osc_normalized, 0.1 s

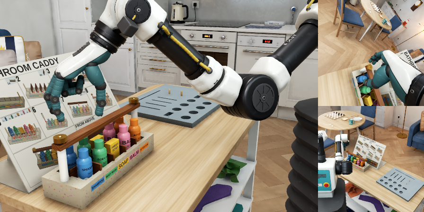R 659 -139 212, 1 0 -100, 100 3 1, 59, tips 15 10 124, 24 83 126, 7 84 125, -10 40 66, -21 39 60. Base. Camera 655 492 429, -23 -92 -32, -97 24 -1

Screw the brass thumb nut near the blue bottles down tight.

[-0.036, 0.046, 0.016, -0.004, 0.001, 0.042, -0.24, 0.000, 0.000, 0.000, 0.000, 0.000, 0.000, 0.000, 0.000, 0.000, 0.000, 0.000, 0.000, 0.000, 0.000, 0.000, 0.000, 0.000, 0.000]
